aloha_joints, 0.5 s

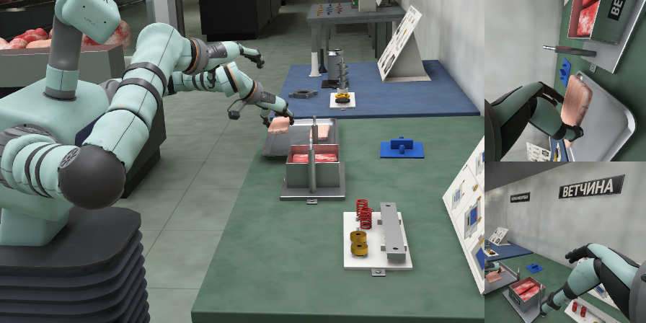R joints 91 71 -30 127 -122 66 -116, 476 -45 332, 11 73 -67, 90 21 38, 81, tips 13 -10 103, 18 89 104, 3 90 105. L joints 37 89 -13 126 74 -104 66, 519 429 101, 9 58 -81, -100 3 -8, 33, tips 13 -9 104, 13 -71 105, 5 -38 53. Torso joints 135. Base. Camera 664 -1268 558, -14 94 -31, 99 13 -6
[0.643, 1.558, -0.222, 2.201, 1.284, -1.810, 1.157, 0.41, 0.013, -0.009, 0.104, 0.013, -0.071, 0.105, 0.005, -0.038, 0.053, 1.587, 1.242, -0.523, 2.219, -2.130, 1.149, -2.032, 1.00, 0.013, -0.010, 0.103, 0.018, 0.089, 0.104, 0.003, 0.090, 0.105, 0.135, 0.000, 0.000, 0.000]

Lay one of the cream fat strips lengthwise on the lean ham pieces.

[1.189, 1.314, -0.529, 2.242, 1.555, -2.386, 1.564, 0.22, 0.014, -0.020, 0.103, 0.014, -0.060, 0.105, 0.005, -0.038, 0.053, 1.587, 1.243, -0.522, 2.220, -2.130, 1.149, -2.032, 1.00, 0.013, -0.010, 0.103, 0.018, 0.089, 0.104, 0.003, 0.090, 0.105, 0.134, 0.000, 0.000, 0.000]
